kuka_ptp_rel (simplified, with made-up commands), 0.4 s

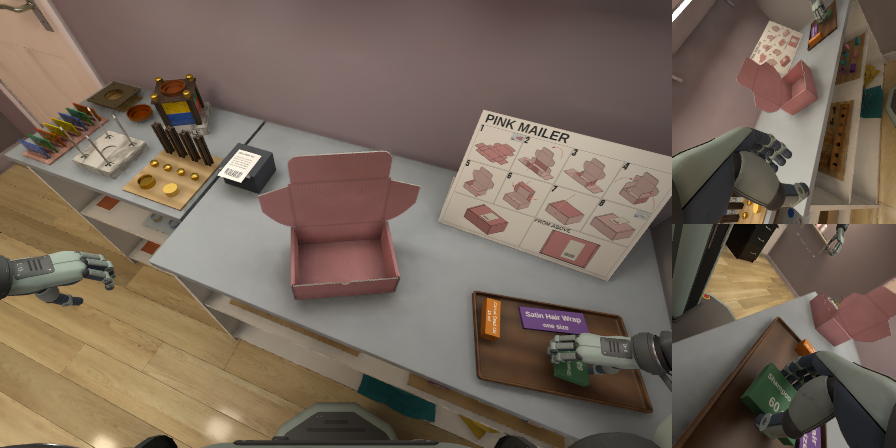R joints 132 63 -40 93 -32 -39 -124, 262 -472 38, -1 0 -100, 36 93 -1, 51, tips 13 8 104, 17 71 105, 3 72 105, -10 72 102. L joints 166 34 -55 122 -36 -29 -98, 336 402 224, 9 4 -100, -62 79 -2, 35, tips 13 -16 105, 18 -63 105, 4 -63 105, -11 -63 102. Torso joints 767. Base. Head 0 54. Camera 126 -1 710, 58 0 -81, 0 -100 0

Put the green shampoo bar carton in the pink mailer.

R: PTP_REL {A1 7.15, A2 -5.26, A3 -8.20, A4 3.99, A5 -3.85, A6 -1.38, A7 2.69}
R: GRIP(35.7)
L: PTP_REL {A1 -0.03, A2 -0.04, A3 0.07, A4 0.03, A5 0.02, A6 0.05, A7 0.04}
L: GRIP(34.0)
